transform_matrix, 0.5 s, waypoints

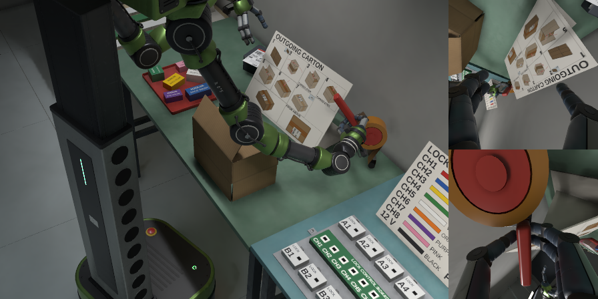R 630 -453 175, 81 54 -22, -53 53 -66, 15, tips 0 -16 144, 12 17 146, -12 16 146. L 611 -15 345, 11 -55 -83, 96 27 -5, 111, tips 0 65 145, 12 -64 147, -12 -64 147. Base. Camera -812 -1186 1513, 53 49 -69, 69 -72 1
right matrix: 0.239 -0.530 0.813 0.630 -0.657 0.528 0.538 -0.453 -0.715 -0.663 -0.222 0.175; gripper: 0.015; thumb: 0.000 -0.016 0.144; index: 0.012 0.017 0.146; middle: -0.012 0.016 0.146
left matrix: -0.249 0.963 0.107 0.611 0.791 0.266 -0.551 -0.015 -0.559 -0.053 -0.827 0.345; gripper: 0.111; thumb: 0.000 0.065 0.145; index: 0.012 -0.064 0.147; middle: -0.012 -0.064 0.147
base: 0.000 0.000 0.000

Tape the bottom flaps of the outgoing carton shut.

right matrix: 0.085 -0.212 0.974 0.649 -0.378 0.897 0.228 -0.511 -0.922 -0.388 -0.004 0.229; gripper: 0.000; thumb: 0.000 0.012 0.129; index: 0.012 -0.008 0.135; middle: -0.012 -0.008 0.135
left gripper: 0.112; thumb: 0.000 0.065 0.146
